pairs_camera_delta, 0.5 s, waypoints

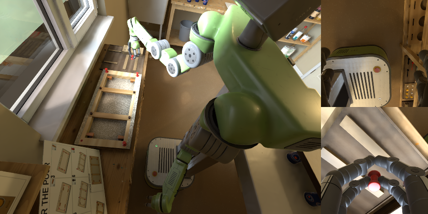R -215 -420 1189, -14 56 82, 67 66 -34, 0, tips 19 -6 146, 18 7 146, -18 12 147, -18 -13 147. L -20 594 892, -14 56 82, -98 -21 -3, 126, tips 18 74 147, 18 -74 147, -18 -74 147, -18 74 147. Base. Camera 1636, 14 -56 -82

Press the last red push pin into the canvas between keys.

R: position x=-50 y=+139 z=-111 rotation rx=-0.1 ry=+0.0 rz=+0.0 grip=+1 thumb thumb_x=+0 thumb_y=+3 thumb_z=-1 index index_x=+0 index_y=-3 index_z=-1 middle middle_x=+0 middle_y=-6 middle_z=-2 ring ring_x=+0 ring_y=+6 ring_z=-2 | L: position x=+0 y=+0 z=+0 rotation rx=-0.1 ry=+0.0 rz=+0.0 | base forward=+0 left=+0 turn_left=+0.0
